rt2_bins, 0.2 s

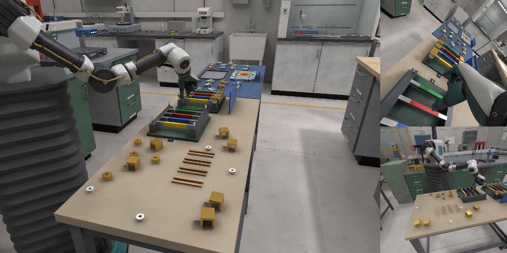R 628 -111 974, 0 2 -100, 72 70 2, 58, tips 15 -2 126, 19 97 127, 5 46 94, -10 40 66, -21 39 60. Base. Camera 90 -1168 1381, 42 80 -43, 88 -47 -1

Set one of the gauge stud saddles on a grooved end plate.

0 128 128 128 128 128 128 71 127 127 127 127 128 127 129 127 125 128 128 128 128 128 128 128 128 128
